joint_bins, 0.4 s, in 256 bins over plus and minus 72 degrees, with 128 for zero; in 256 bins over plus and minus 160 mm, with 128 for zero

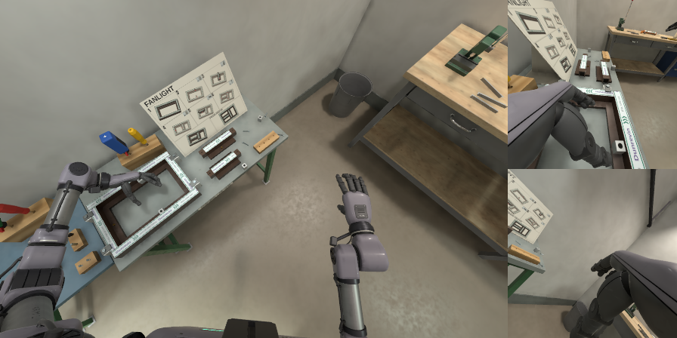R joints -32 8 129 0 -23 0, 402 -291 196, 61 -5 -79, 79 14 60, 96, tips 15 -12 123, 26 105 124, 5 106 125, -16 106 122, -40 102 103. L joints 0 51 79 97 -80 -27, 365 445 109, -41 -50 -76, -87 46 16, 89, tips 15 4 124, 25 -97 127, 5 -103 126, -16 -102 122, -38 -96 106. Torso joints 608. Base. Camera 216 4 845, 36 3 -93, 8 -100 0

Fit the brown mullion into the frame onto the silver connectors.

128 128 128 128 128 128 255 128 128 128 128 128 128 128 128 128 128 128 128 128 128 128 125 115 151 99 160 175 155 128 116 128 127 135 128 128 139 127 129 139 128 130 136 129 128 128 128 128
